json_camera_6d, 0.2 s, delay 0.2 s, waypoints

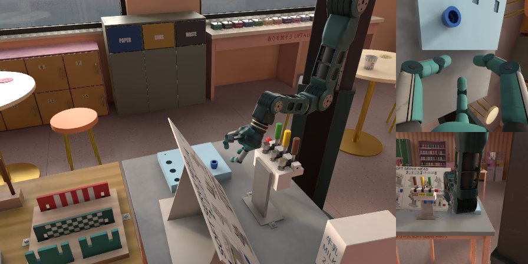R 133 75 1173, -43 50 75, 12 -79 60, 44, tips 0 -30 152, 26 15 153, -26 15 153. Base. Camera 750, 0 -86 -52
{"arm": {"position": [0.133, 0.075, 1.173], "rotation": [-0.895, -0.348, -0.279, 0.121, -0.792, 0.598], "gripper": 0.044, "thumb": [0.000, -0.030, 0.152], "index": [0.026, 0.015, 0.153], "middle": [-0.026, 0.015, 0.153]}, "base": [0.000, 0.000, 0.000]}

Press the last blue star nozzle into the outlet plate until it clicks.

{"arm": {"position": [0.090, 0.074, 1.138], "rotation": [-0.941, -0.336, 0.029, 0.267, -0.690, 0.673], "gripper": 0.044, "thumb": [0.000, -0.030, 0.152], "index": [0.026, 0.015, 0.153], "middle": [-0.026, 0.015, 0.153]}, "base": [0.000, 0.000, 0.000]}
